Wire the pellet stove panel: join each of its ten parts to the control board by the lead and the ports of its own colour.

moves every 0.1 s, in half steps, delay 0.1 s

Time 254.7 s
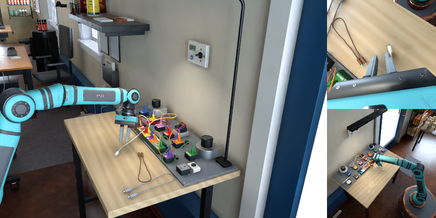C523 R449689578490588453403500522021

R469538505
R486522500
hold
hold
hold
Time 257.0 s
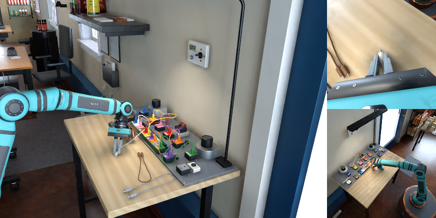C523 R442704574490588453402500520012

R499426540509500497500
R498408562517502497500
R498392587532502493500
R497384603544500491500
R493380616553500489500
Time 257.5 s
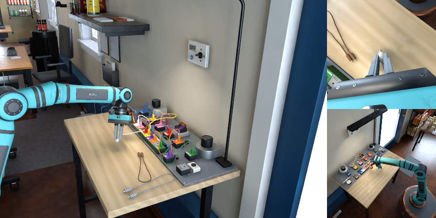C523 R442687586493593464402500521012

R491382624557500489500
R491384628557500489500
R492384631559500490500
R494386633559500488500
R493388637561500488500
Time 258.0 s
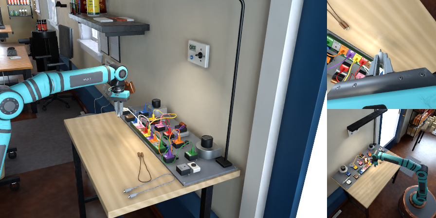C523 R441662613501600503402500520012

R495394641559500488500
R498402646559500488500
R505414653559500490500
R510424658561500490500
R515440665561500488500
